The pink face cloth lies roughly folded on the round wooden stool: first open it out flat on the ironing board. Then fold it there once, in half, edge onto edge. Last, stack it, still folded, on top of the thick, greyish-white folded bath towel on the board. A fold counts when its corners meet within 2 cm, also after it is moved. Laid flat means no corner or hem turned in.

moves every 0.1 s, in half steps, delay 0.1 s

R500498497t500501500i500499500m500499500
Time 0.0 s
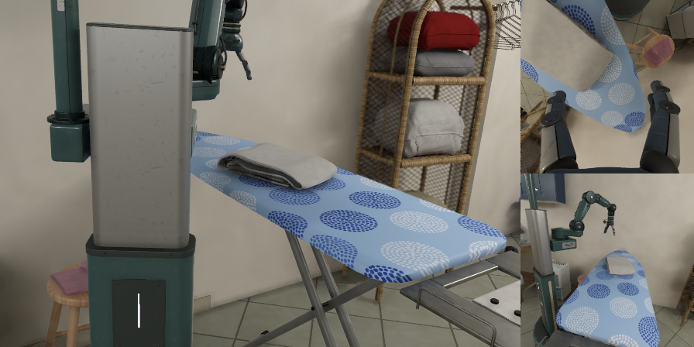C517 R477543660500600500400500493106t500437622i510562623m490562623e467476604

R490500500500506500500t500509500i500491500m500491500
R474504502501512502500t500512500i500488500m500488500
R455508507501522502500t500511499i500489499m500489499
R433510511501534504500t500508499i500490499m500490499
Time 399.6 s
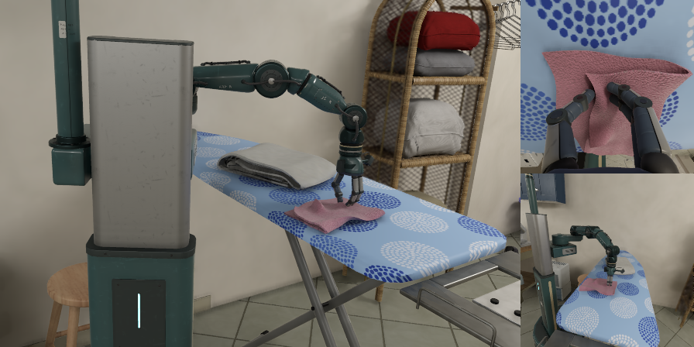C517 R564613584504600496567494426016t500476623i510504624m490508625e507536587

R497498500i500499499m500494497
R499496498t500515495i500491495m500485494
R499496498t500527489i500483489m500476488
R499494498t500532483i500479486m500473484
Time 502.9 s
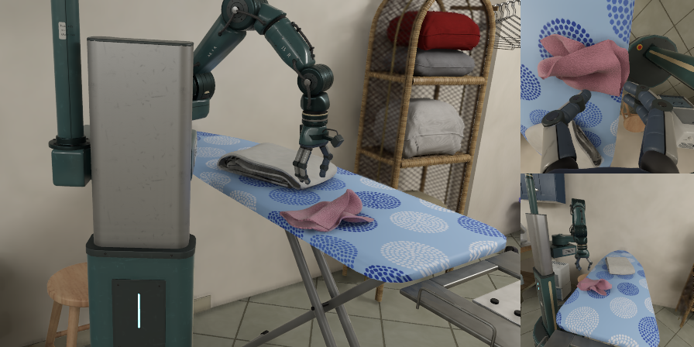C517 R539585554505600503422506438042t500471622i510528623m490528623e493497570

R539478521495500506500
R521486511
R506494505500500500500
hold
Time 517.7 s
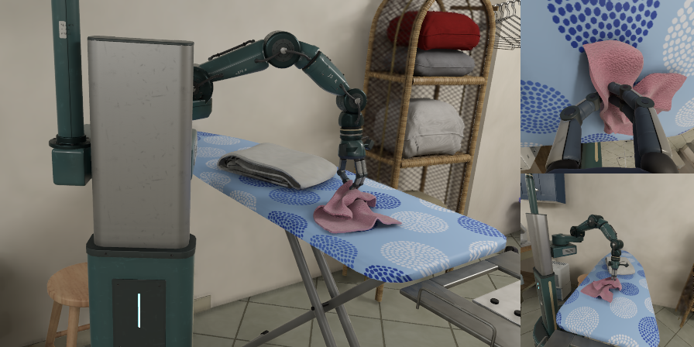C517 R568604593511599490574485435001t500492623i510507623m490508623e512519591

R536504553500466497500
R538504549499466498500
R533502540498470497500
R524502532499478496500
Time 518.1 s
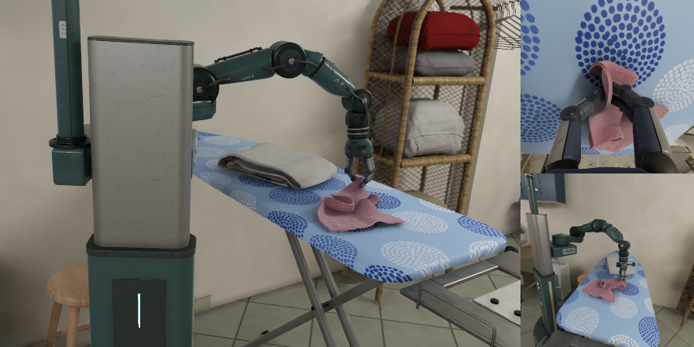C517 R576605604515599492588483455001t500492623i510507623m490507623e517525595

R511500517500488497500
R502498503502496499500
hold
hold
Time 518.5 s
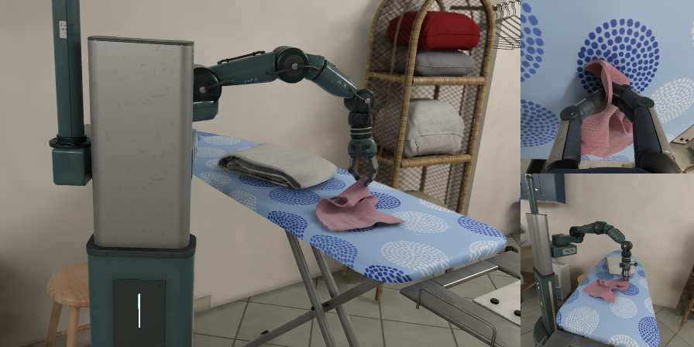C517 R578605606516598493590483460001t500492623i510507623m490507623e518527596

hold
hold
R499498496
hold
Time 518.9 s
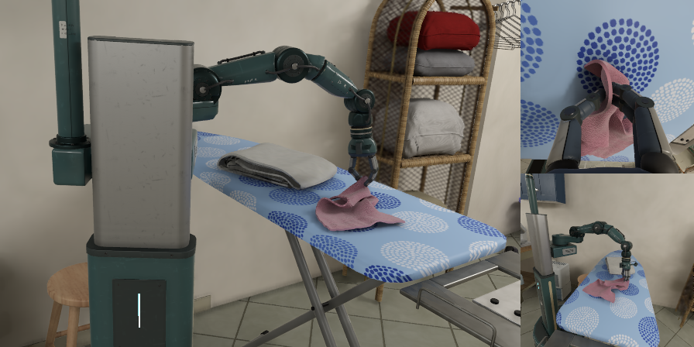C517 R578606606516598493590483460001t500492623i510507623m490507623e518527596

hold
hold
R491484495501504502500
R485468491502510503500
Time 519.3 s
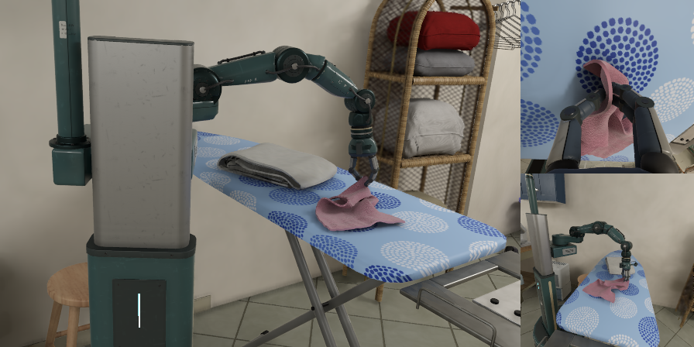C517 R578604605515599493589483459001t500492623i510507623m490507623e517526595

R479456486504514505500
R474446482503518508500
R474442480503520508500
R475442481503518508500
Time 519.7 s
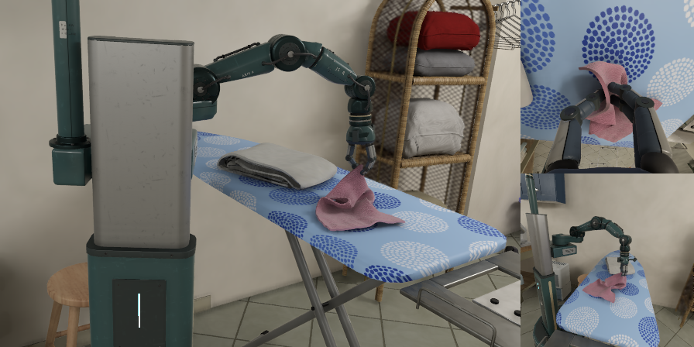C517 R573593602510599494584488447001t500492623i510507623m490508623e514518593

R474442482505518506500m500498500
R473448485505518506500
R473470498501516504500
R475496514498512501500
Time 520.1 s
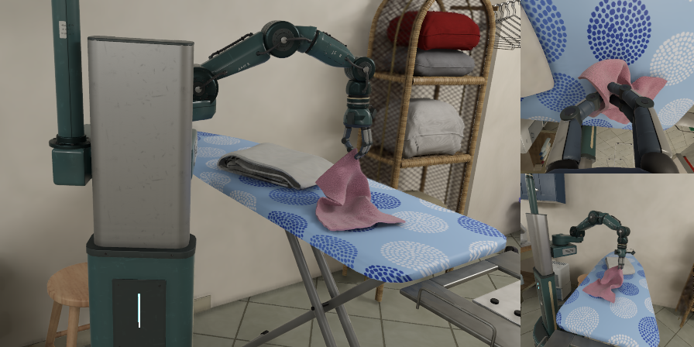C517 R567583600506600496577493436001t500492623i510507623m490507624e510511592

R480516526497506500500
R484530532498502497500
R486536534496500495500
R486536531496500495500
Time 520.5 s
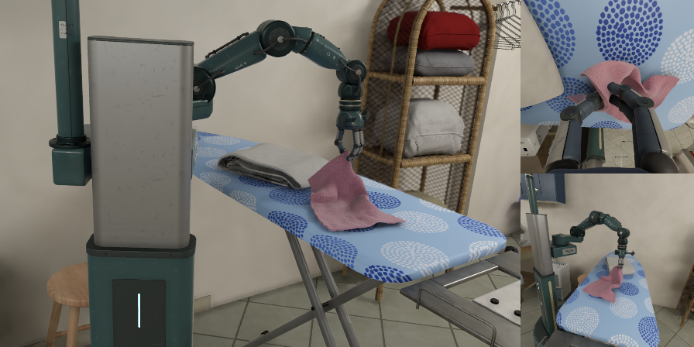C517 R564589606507600493575490434001t500492623i510507623m490507624e508512596

R486536534496500495500
R486536534496500495500
R484536532496500495500
R486534531496498495500
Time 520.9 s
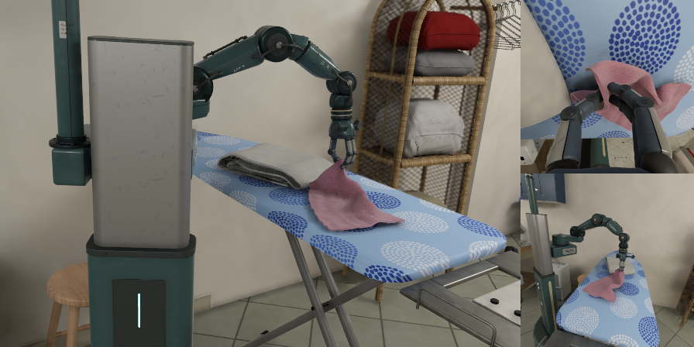C517 R561598614510599490574486435001t500492623i510507623m490508624e506516602

R488530527498500497500
R490524523498500497500
R494512512
hold
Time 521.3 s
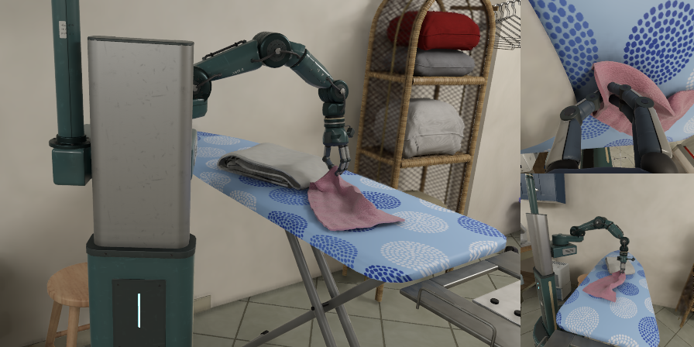C517 R560603619512599488574483435001t500492623i510507623m490508624e506519606

R498498497502500499500
hold
hold
R513492497503496500500
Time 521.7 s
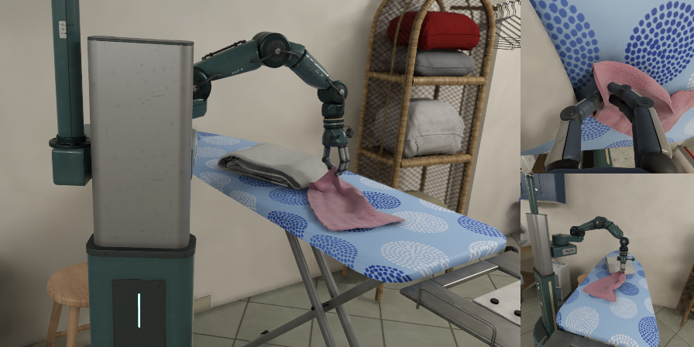C517 R560603619513599489574483435001t500492623i510507623m490508624e505519606

R529484498507492500500
R543476497510488497500
R552470495512484499500
R555468496512482499500
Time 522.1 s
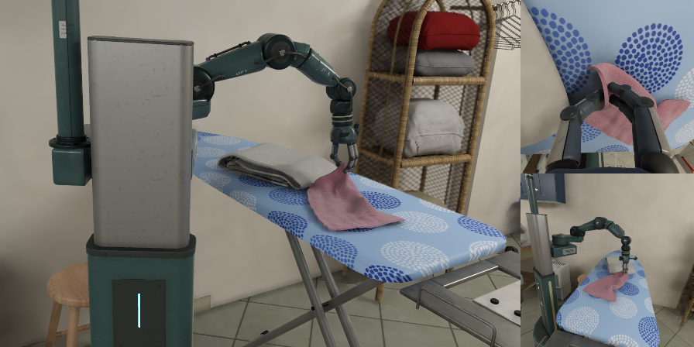C517 R569598619514599496580486441001t500492623i510507623m490507624e511520602

R555470496513482497500
R553472497513482497500
R546480500509484498500
R522504506500490497500
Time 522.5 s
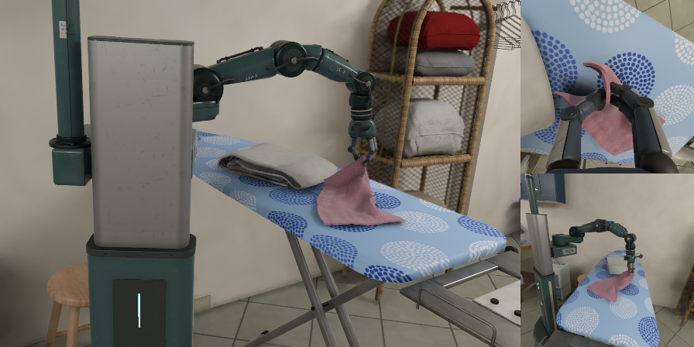C517 R580593619515599505586490450000t500492623i510507623m490507624e516524598

R497526510493498498500
R485534514490500497500
R483538513488500497500
R481538512488502497500
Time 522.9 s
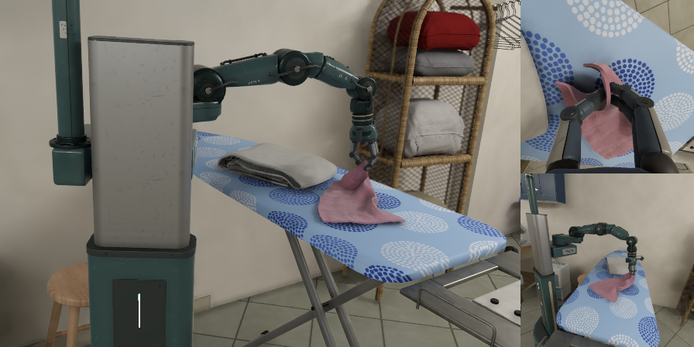C517 R579600622517599499587485453000t500492623i510507623m490507624e518530601

R481536512488502497500
R483532511488500497500
R486526508490500497500
R491516505
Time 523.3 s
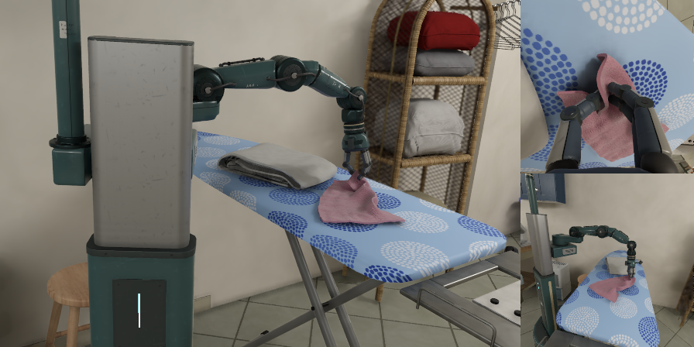C517 R576607624518598491586480454001t500492623i510507623m490507624e516534604

hold
hold
hold
hold
R498492494501508502500
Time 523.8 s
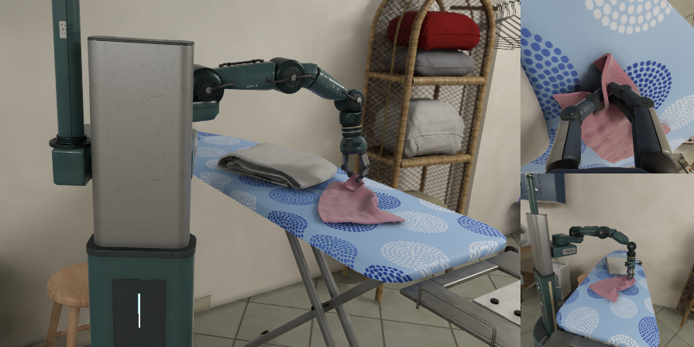C517 R576609624518598490586479454001t500492623i510507623m490507624e516535606

R498484491505518504500
R499476486508528504500
R499470483511534504500
R498468481512538506500
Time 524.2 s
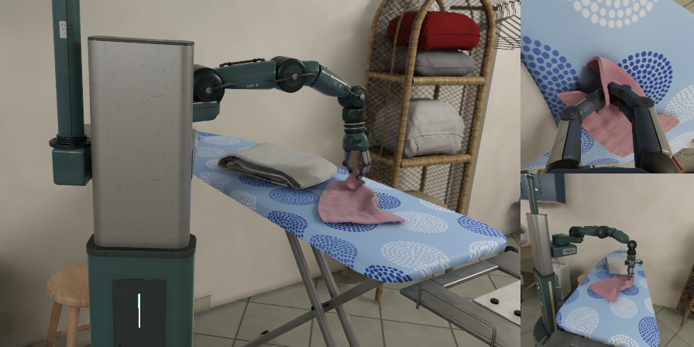C517 R576605622515599492578483440001t500492623i510507623m490507624e517534604

R498466481512540506500
R499466483512540506500
R499468483512540506500
R501476482514540505500i500499500
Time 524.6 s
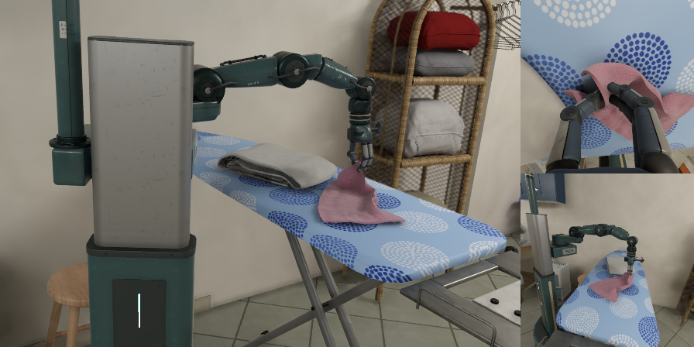C517 R576598619509600498557493418001t500492623i510507623m490507624e518531600

R503484485514540505500
R507498490514540505500
R511510491514540502500
R514518495514538499500
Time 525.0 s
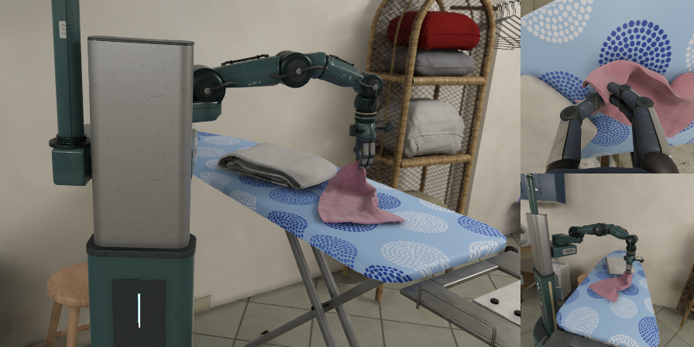C517 R578596617506600506529504404000t500492623i510507623m490507624e520530596

R514522495514538499500
R514522495513538500500
R514520495513538500500
R512518496512530499500
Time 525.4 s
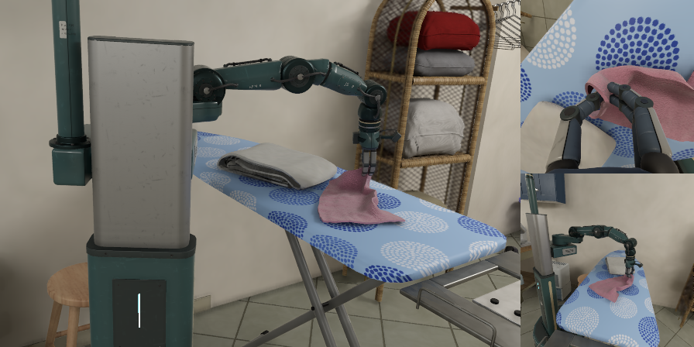C517 R582601616509599514500514401000t500492623i510507623m490507624e521533593

R506512498509520498500
R502504499504510499500
R499500498
R499500498500500500500
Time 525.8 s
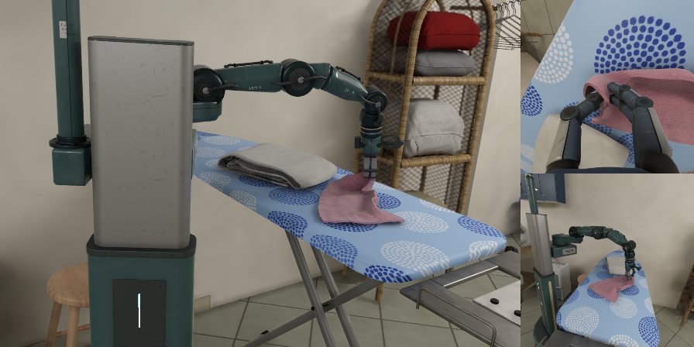C517 R583603616511598518487519403000t500492623i510507623m490507624e522535592

hold
R496498498
hold
hold
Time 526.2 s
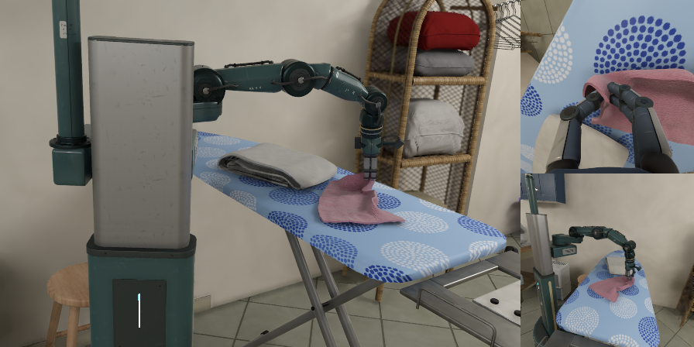C517 R583604615511598518487519403000t500492623i510507623m490507624e522535592

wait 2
Rt500500499i500501499m500500499
Rt500494500i500507500m500506500
Rt500486500i500514500m500514500
Rt500485500i500515500m500515500
hold
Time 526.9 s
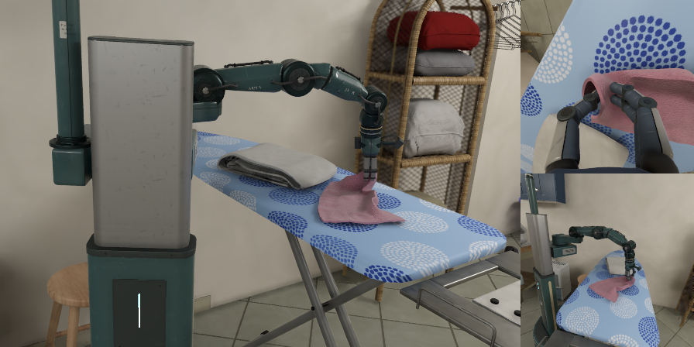C517 R583604616511598518487519403017t500484623i510515623m490515624e522535592

Ri500506500
hold
hold
R500500500
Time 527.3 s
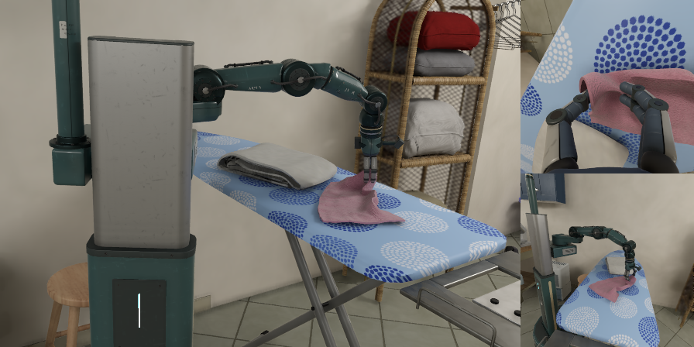C517 R583604616511598518487519403032t500476622i510523623m490523623e522535592

R501506502
R502508503502502499500
R504508505502500496500
R504508505502500496500
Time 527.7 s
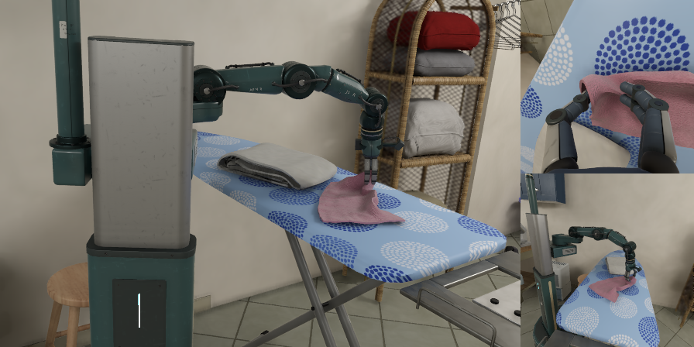C517 R584605616512598518487520403033t500476622i510523623m490523623e523536592

R504508505504500495500
R506508508506500495500
R508508514508500494500
R512508519511500491500e498520501
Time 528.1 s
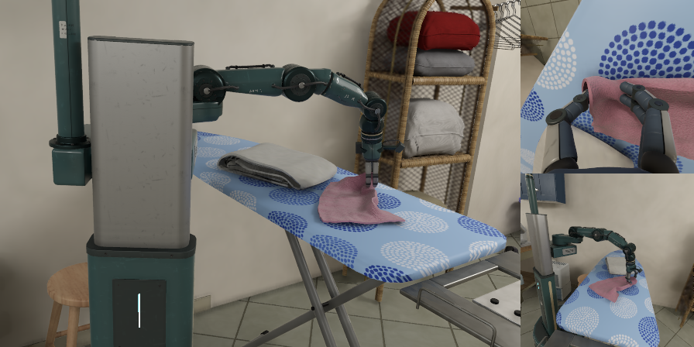C517 R586607618515596522487524404033t500476622i510523623m490523623e523538592

R513508520513500490500
R513504523514500489500
R511502521514500489500
R506490521510498493500
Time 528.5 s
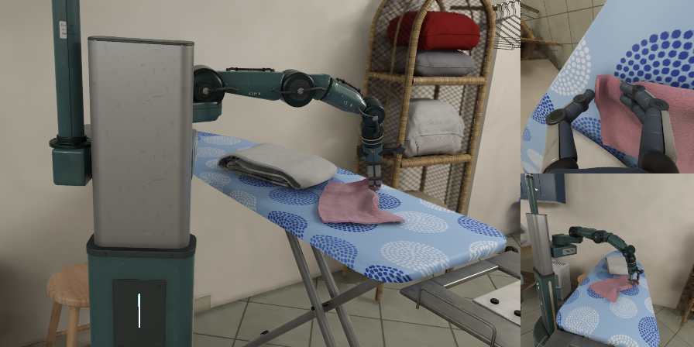C517 R589609623522593531490534406033t500476622i510523623m490523623e522541592

R499470521505496496500
R492452519499494498500
R485440514494494502500
R478442497491494505500
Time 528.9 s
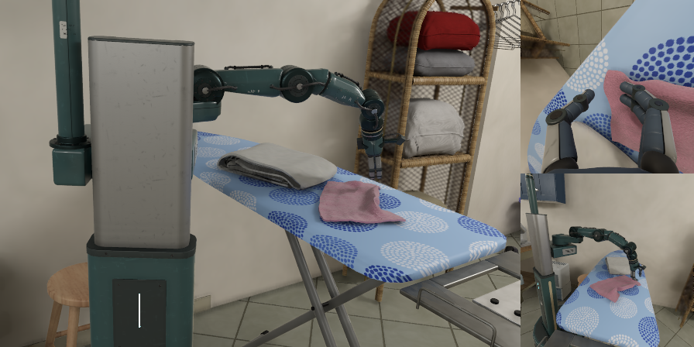C517 R589600628523592533494535406033t500476622i510523623m490523623e521537594

R468456474489492506500
R459470451486492508500
R453484430485492509500
R449492418483494511500
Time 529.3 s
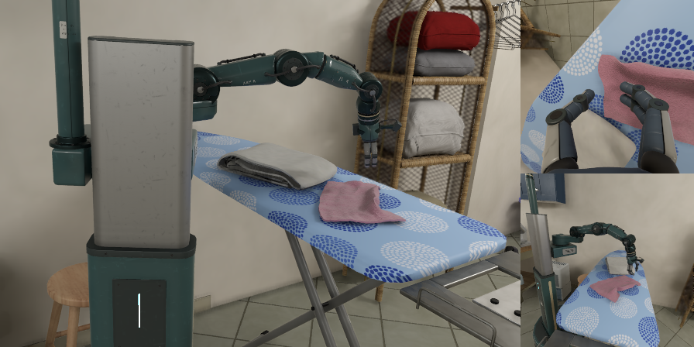C517 R581593618516596524498525403033t500476622i510523623m490523623e516526593

R448494416483494511500e473466481
R448494416485492509500e474474480
R448494416483492511500
R449494418483494511500
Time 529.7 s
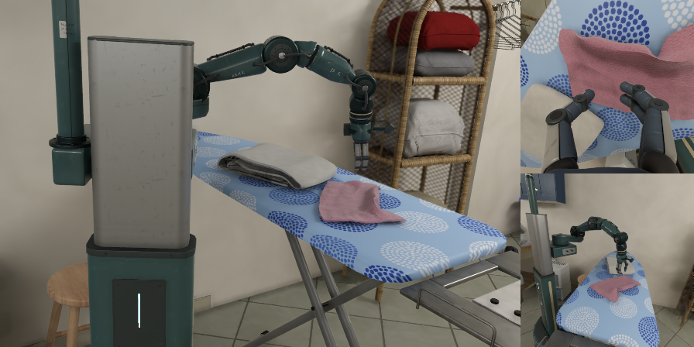C517 R569592600508599513502513401033t500476622i510523623m490523623e510519589

R451496417482494509500
R452500418485494509500
R453506420486494508500
R459518423489496506500
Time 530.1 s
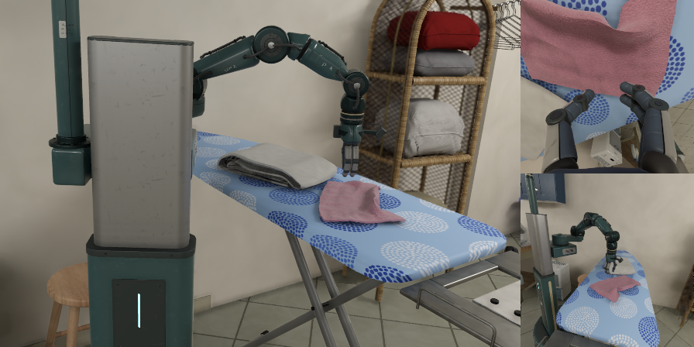C517 R559592582501600502506502400033t500476622i510523623m490523623e505514583

R463534430
R469546433
R470548435
R474540444
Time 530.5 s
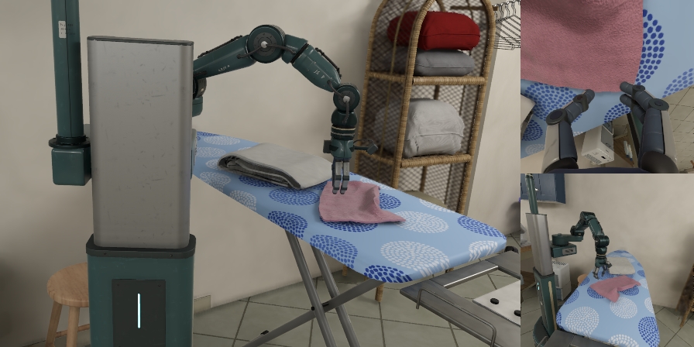C517 R552602567500600500506500400033t500476622i510523623m490523623e504515576

R481528459
R488518474
hold
hold
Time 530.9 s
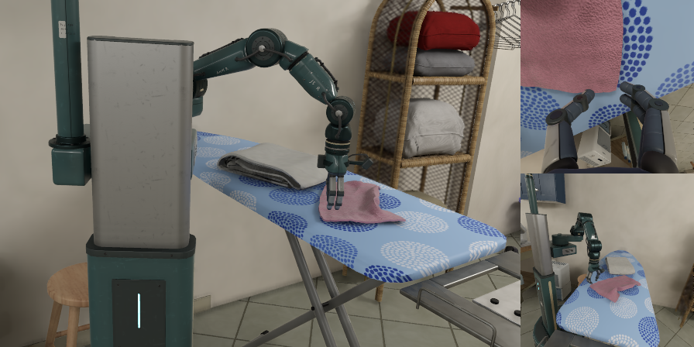C517 R549606560500600500506500400033t500476622i510523623m490523623e504516573

hold
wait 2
R497498502
hold
hold
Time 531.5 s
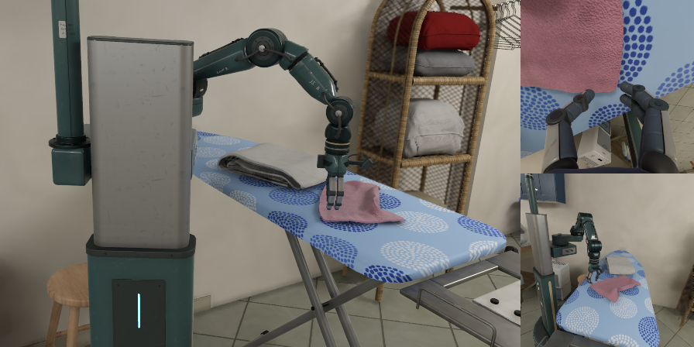C517 R549606561500600500506500400033t500476622i510523623m490523623e504516573

hold
R505504506
R514512515503502500500
R519518518503504500500
R521522517502504499500
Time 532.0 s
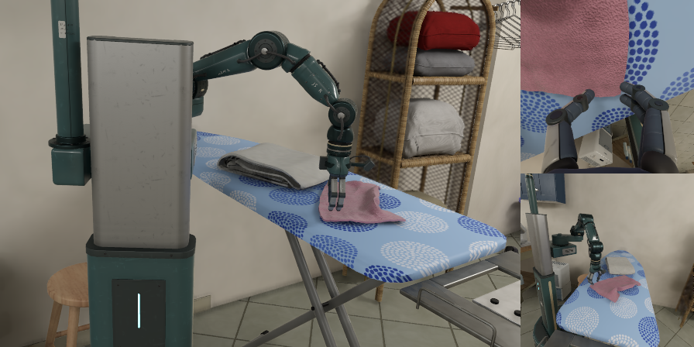C517 R551608563500600501505501400033t500476622i510523623m490523623e505518573

R514524512502502499500
R505522506
R500520503
R497520500
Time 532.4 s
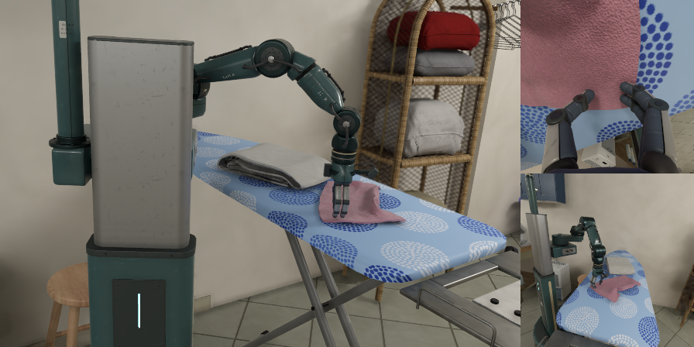C517 R554614565500600502504502400033t500476622i510523623m490523623e509523574

R499512498
Ri500501500
hold
Rm500501500
R499504498i500502501
R503504485500492500500
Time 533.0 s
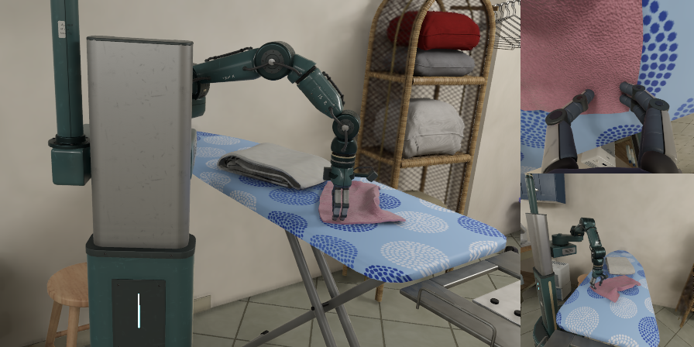C517 R554615565500600502504502400033t500475622i510522623m490523623e509523574

R506504468500484500500
R509504453501478502500i500503501
R512504443501472502500i500504501m500502501
R512504440500470500500m500503501
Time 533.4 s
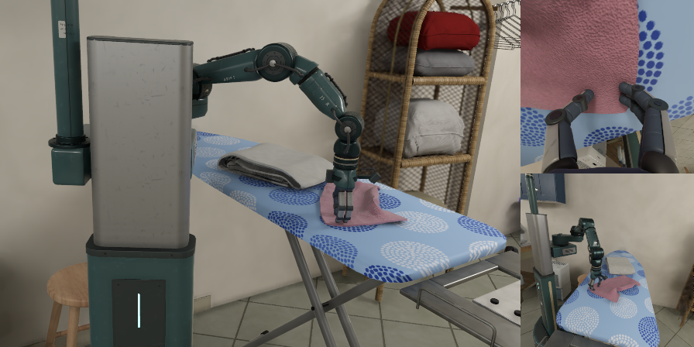C517 R556615559500600502514502401032t500475622i510521623m490522623e511524570

R512502440500472500500t500501499i500505501e507516467
R510504441500472500500
R510504441500470500500i500505501m500504501
R510502441500470500500i500506502
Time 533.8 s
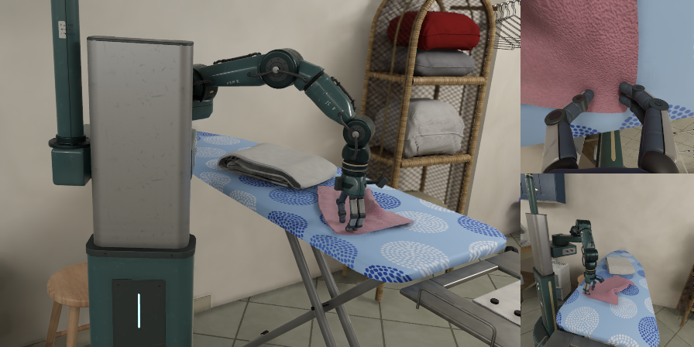C517 R559615545499600502538502407032t500475622i510522622m490522623e514528561

R510504441500470500500t500501500
R512504440500472500500m500504501
R510504441500472500500m500504501
R512504443500470500500m500504501
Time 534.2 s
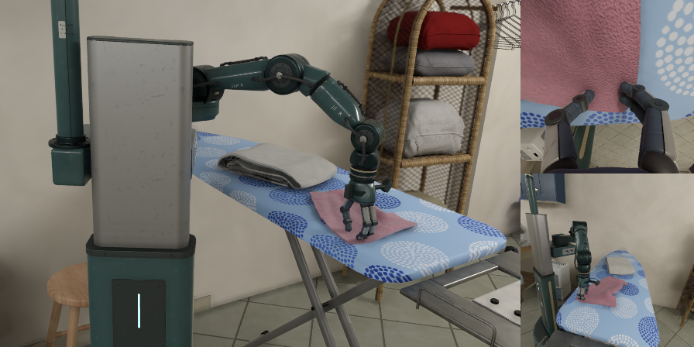C517 R562615533499600501557502418032t500476622i510523623m490523623e517530553

R510500444500472500500t500500501i500506502
R507482457500480500500
R503462475500488500500i500505501m500504501
R501446494499494498500i500500499m500501500
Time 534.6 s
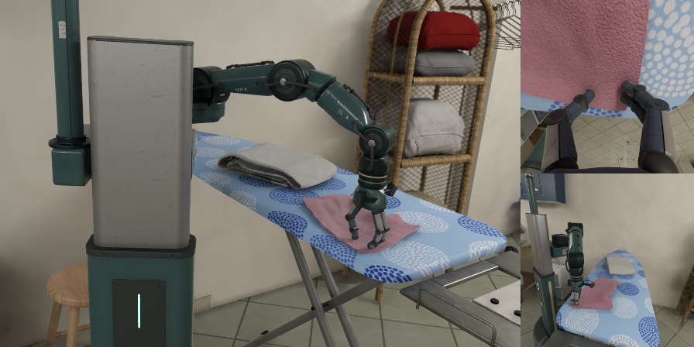C517 R564612523499600501570501429036t500476622i510527625m490526624e519530547

R501438512i500497499m500498500
R509444541499504498500i500496499m500497499
R520452565500508500500
R525454579498508501500
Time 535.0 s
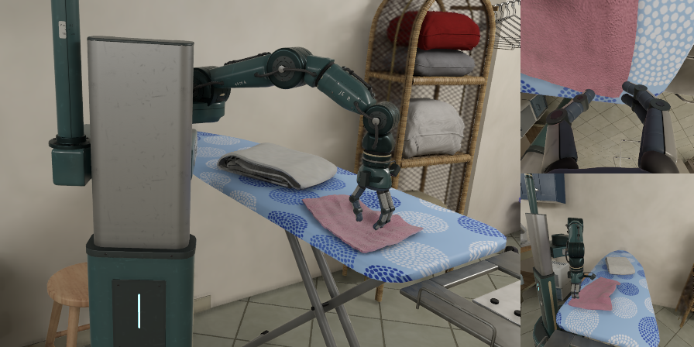C517 R566601526500600500571500429035t500476623i510525624m490525624e517524550

R527452580498508501500
R525452582500508500500
R525454582502508499500
R525454582502508499500
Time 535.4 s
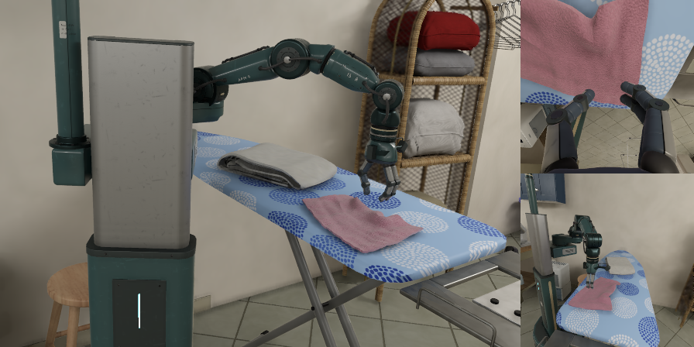C517 R573590546500600500566500425033t500476623i510524623m490524623e519519563

R525454579500508500500
R526456576500508500500
R523460569500508500500
R516468553500506500500
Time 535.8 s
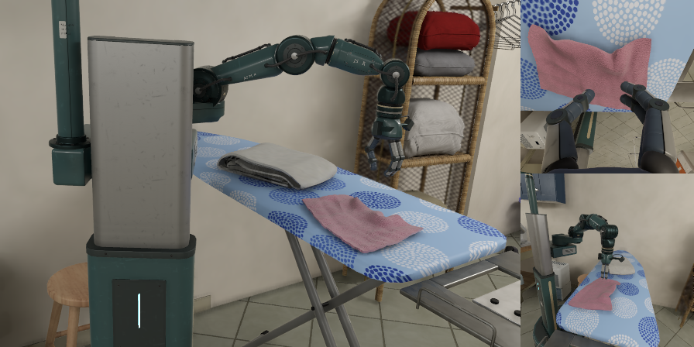C517 R579580563500600500561500421033t500476623i510524623m490524623e522519570

R509478538502504499500
R503488518
R499496506
R497498500500500500500
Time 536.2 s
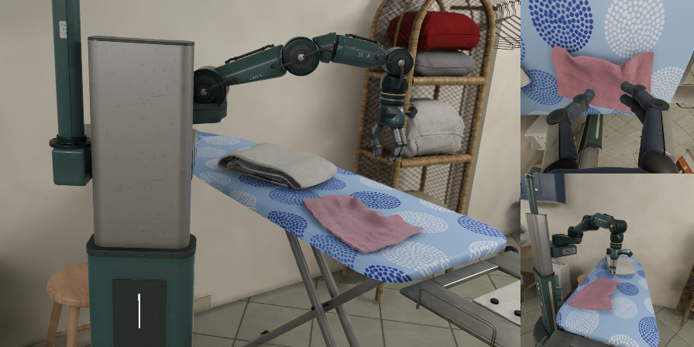C517 R581576570500600500559500419033t500476623i510524623m490524623e523520572

hold
R497500502
R496510511500498500500
R496520524500496500500
